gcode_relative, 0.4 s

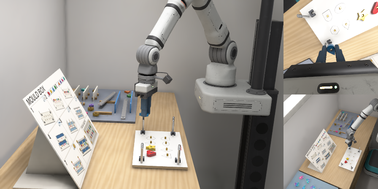R 424 413 106, 0 -1 -100, 40 92 -1, 24. Base. Camera 431 1720 537, 1 -96 -27, -100 -2 4

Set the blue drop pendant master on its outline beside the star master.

G91 G1 X-22.7 Y63.9 Z-44.6 A0.5 B-0.2 C-0.8 S0.0
